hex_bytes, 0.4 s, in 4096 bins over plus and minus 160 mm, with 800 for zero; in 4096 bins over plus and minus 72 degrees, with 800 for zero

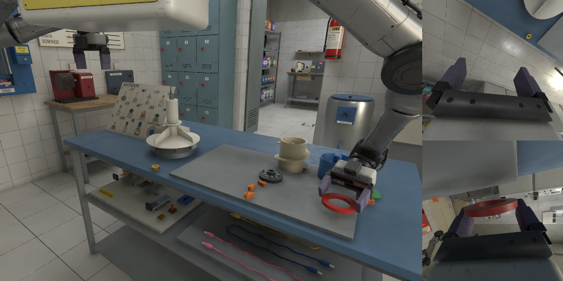R 337 338 537, -67 46 -59, 66 0 -75, 82. L -417 28 887, 0 100 0, 96 0 -29, 94. Base. Camera 404, 0 33 95, 100 -1 0

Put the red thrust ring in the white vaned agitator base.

6894BA7A088F7FE8452C9800800800800800800000800800800
